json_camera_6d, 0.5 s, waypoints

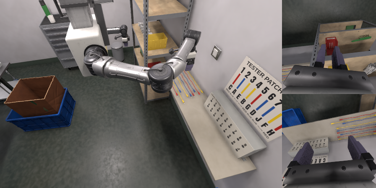R 279 -193 845, 3 64 77, -21 -75 63, 94. L -166 -555 1490, 4 55 83, 3 -83 55, 20. Base. Camera 1004, -3 -64 -77
{"right": {"position": [0.279, -0.193, 0.845], "rotation": [-0.978, 0.179, -0.111, -0.209, -0.751, 0.627], "gripper": 0.094}, "left": {"position": [-0.166, -0.555, 1.490], "rotation": [-0.999, -0.001, 0.052, 0.029, -0.834, 0.551], "gripper": 0.020}, "base": [0.000, 0.000, 0.000]}

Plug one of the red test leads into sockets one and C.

{"right": {"position": [0.279, -0.193, 0.845], "rotation": [-0.978, 0.179, -0.111, -0.209, -0.751, 0.627], "gripper": 0.094}, "left": {"position": [-0.140, -0.510, 1.512], "rotation": [-0.792, -0.532, 0.298, 0.596, -0.779, 0.192], "gripper": 0.020}, "base": [0.000, 0.000, 0.000]}
